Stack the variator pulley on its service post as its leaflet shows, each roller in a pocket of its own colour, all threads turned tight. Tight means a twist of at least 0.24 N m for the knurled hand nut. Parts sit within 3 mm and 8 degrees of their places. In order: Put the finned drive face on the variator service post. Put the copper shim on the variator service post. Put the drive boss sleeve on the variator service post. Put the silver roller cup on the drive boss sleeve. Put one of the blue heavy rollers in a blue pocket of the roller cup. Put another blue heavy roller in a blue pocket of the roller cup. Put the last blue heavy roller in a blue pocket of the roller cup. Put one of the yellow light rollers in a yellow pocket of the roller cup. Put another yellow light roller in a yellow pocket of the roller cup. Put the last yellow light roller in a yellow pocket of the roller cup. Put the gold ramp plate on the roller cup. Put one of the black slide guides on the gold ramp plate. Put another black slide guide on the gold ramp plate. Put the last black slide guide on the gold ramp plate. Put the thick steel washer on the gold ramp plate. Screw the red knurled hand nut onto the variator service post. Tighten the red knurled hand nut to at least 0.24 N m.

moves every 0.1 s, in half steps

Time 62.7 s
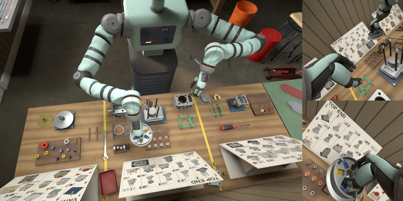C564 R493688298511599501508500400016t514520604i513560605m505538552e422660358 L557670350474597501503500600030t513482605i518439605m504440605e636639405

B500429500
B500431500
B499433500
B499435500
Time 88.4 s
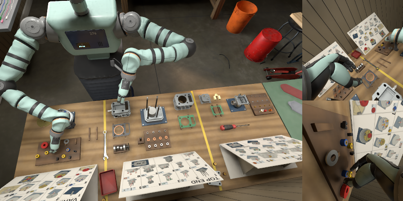C564 R373731289436577491515500401015t513520604i513559605m505537562e337662347 L471670339474597501503500600030t513482605i518439605m504440605e550639393

R500516503
R500510503
hold
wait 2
Rt500505500i500496500
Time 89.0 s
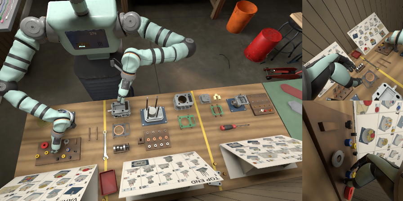C564 R373734289436577491515500401016t513520604i513559605m505537562e338664347 L471669339474597501503500600030t513482605i518439605m504440605e550639393

Ri501491500
Rt500505500
Rt500504500i500496500
Rt500499500i499500500
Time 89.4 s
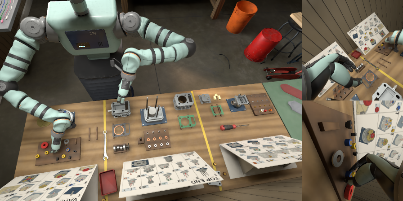C564 R373734289436577491515500401008t513524605i513552605m505537562e338664347 L471670339474597501503500600030t513482605i518439605m504440605e550639393

Rt500504499i500497499
Rt500508498i501492498m500500498
Rt501510497i502490497m500500497
R498492501e503492495
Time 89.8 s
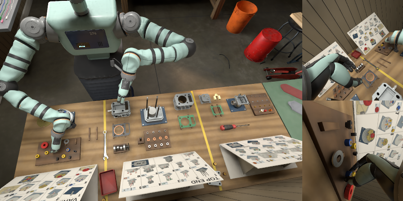C564 R373734289436577491515500401006t513525604i513551605m505537560e338664347 L471670339474597501503500600030t513482605i518439605m504440605e550639393

R498484501t501510497i502490497m500500497
R493474508501504489500
R485468517502510470500m500500497
R474470525503516452500
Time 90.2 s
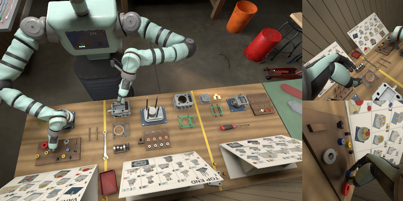C564 R372730290442581492513500401006t513526604i514551605m505537558e332660348 L471670339474597501503500600030t513482605i518439605m504440605e550639393

R464478536504522438500
R460482539503524429500m500500498
R461490541497524426500e410472573
R461498541493524427500e420476579
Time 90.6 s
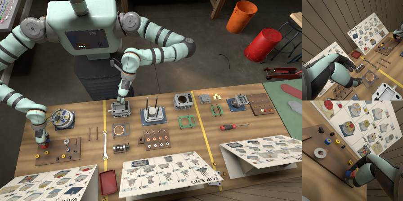C564 R365727299492600500493499400006t513526604i514551605m505537555e313653361 L471669339474597501503500600030t513482605i518439605m504440605e550639394

R461504544490524426500m500501498
R461514544487524426500
R464522544485524426500
R466526544481522431500
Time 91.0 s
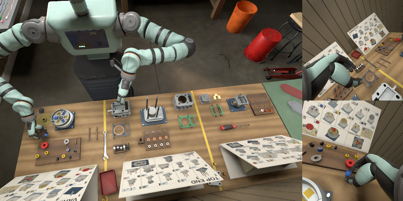C564 R358730307545588487474499403006t513526604i514551605m505538553e299654381 L471669339474597501503500600030t513482605i518439605m504440605e550640393

R471530544480518436500
R474532535484516451500
R480530523489512473500
R491520512494506489500
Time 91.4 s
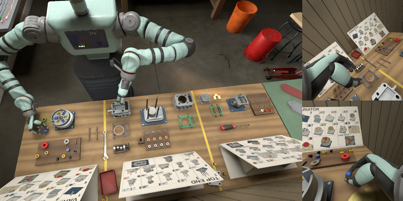C564 R354735314570566472463500407006t513526604i514551605m505538553e297672402 L471669339474597501503500600030t513482605i518439605m504440605e550640393

R498508504498502497500
R501500502
hold
Rt503510498
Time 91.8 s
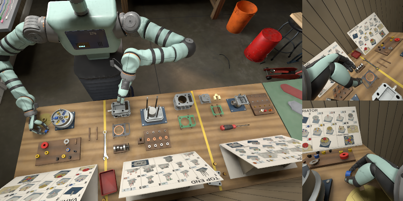C564 R354737314571565471463500407006t513526604i514551605m505538553e298674404 L471670339474597501503500600030t513482605i518439605m504440605e550640393

hold
Rt502508498i501492497
Rt499503499i500497499
Rt499500500i500501500
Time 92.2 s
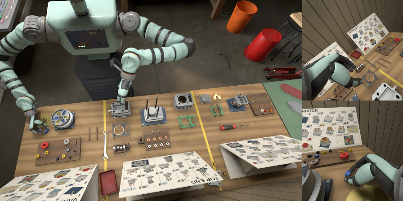C564 R354737314571564471462500407007t514525604i514551605m505538553e298674404 L471669339474597501503500600030t513482605i518439605m504440605e550640393

Rt499499499i500501500
Rt499498500i500502500
Rt499497500i500502500
Rt500496500i500504500
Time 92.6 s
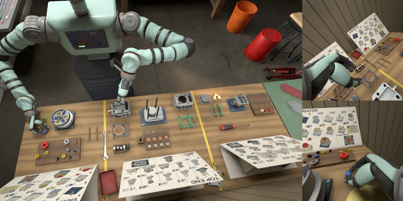C564 R354737314571564471462500407010t512523604i514554605m505538553e298674404 L471669339474597501503500600030t513482605i518439605m504440605e550640393

Rt500498500i500504500m500499502
Rt500499500m500499505
Rt500499500i499502500m500498506
Rm500499506
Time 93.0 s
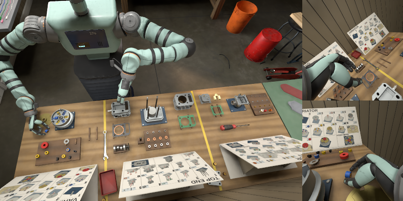C564 R354737314571564471462500407014t512521604i514558605m505536557e298674404 L471669339474597501503500600030t513482605i518439605m504440605e550640393

R501488502m500500504
R501478502501496502500m500501503
R502472499502484509500
R503470498505468516500
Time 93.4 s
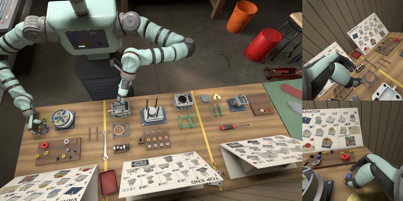C564 R354733314570567475467499405015t512520604i513558605m505537562e296669401 L471669339474597501503500600030t513482605i518439605m504440605e550640393

R503474495505450526500
R501478492504438535500
R497484492501434537500
R495488494497434538500
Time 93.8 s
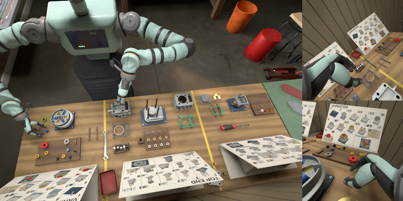C564 R354730313557582505510498401015t512520604i513558605m505537562e297648382 L471670339474597501503500600030t513482605i518439605m504440605e550640393

R499490498493432539500
R500492500487432538500e527464450
R502494499482432535500e521482465
R503494500479432532500
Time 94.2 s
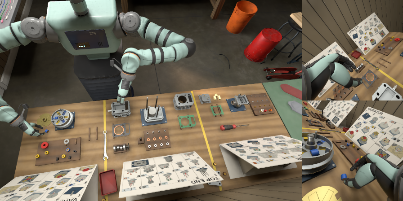C564 R353729312526595516558498419015t512520604i513558605m505537562e303639371 L471669339474597501503500600030t513482605i518439605m504440605e550639393

R504496502475432527500
R502498503473436524500
R502498503476448519500
R502496503483464511500
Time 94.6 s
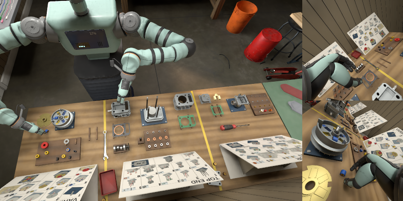C564 R352730312504600505587499451015t512520604i513558605m505537562e305639369 L471670339474597501503500600030t513482605i518439605m504440605e550639393

R500496503491482505500
hold
hold
R502498503500500500500
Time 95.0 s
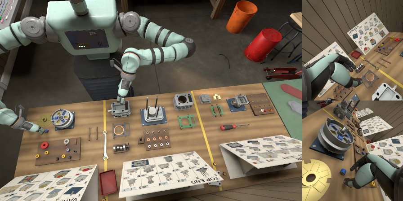C564 R352730312500600500593500462015t512520604i513558605m505537562e304639369 L471669339474597501503500600030t513482605i518439605m504440605e550639393

hold
R501496502
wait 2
R507500505500498500500
R511506507
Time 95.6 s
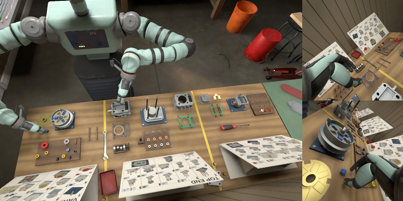C564 R353730312500600500593500463015t512520604i513558605m505537562e305639368 L471669339474597501503500600030t513482605i518439605m504440605e550639393

R512514509500498500500
R513516510500496500500
R508514507
R502508503
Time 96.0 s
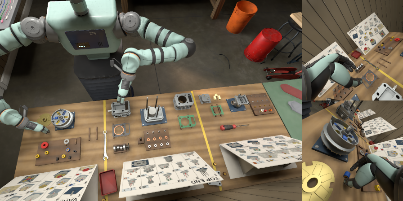C564 R355734314500600500594500465015t512520604i513558605m505537562e306642367 L471669339474597501503500600030t513482605i518439605m504440605e550639393

R501502502
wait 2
Rt500502500i500498500
Rt500505500i500495500
hold
